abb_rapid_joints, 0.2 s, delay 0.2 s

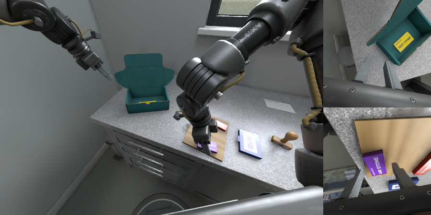R joints 132 10 -120 139 -62 35 -37, 309 -216 40, -21 -39 -90, 89 -45 0, 65. L joints 133 25 -126 87 -48 37 -72, 623 171 183, 22 -35 -91, -81 -58 2, 30. Torso joints 635. Base. Head -8 44. Camera 132 -12 424, 71 -10 -70, -14 -99 0
T_ROB_R: MoveAbsJ [131.7,10.4,-120.1,139.3,-62.1,35.0,-36.8], vmax, fine, tool0;
T_ROB_R: g_MoveTo 65.5;
T_ROB_L: MoveAbsJ [133.5,25.5,-125.7,86.7,-47.8,36.9,-72.1], vmax, fine, tool0;
T_ROB_L: g_MoveTo 30.4;
Set_torso [634.7];
Set_base [0.0,0.0,0.0];
Set_head [-8.1,44.1];

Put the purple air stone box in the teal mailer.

T_ROB_R: MoveAbsJ [130.1,9.5,-121.6,139.4,-61.2,32.3,-36.1], vmax, fine, tool0;
T_ROB_L: MoveAbsJ [133.5,25.4,-125.7,86.6,-47.8,37.1,-72.2], vmax, fine, tool0;
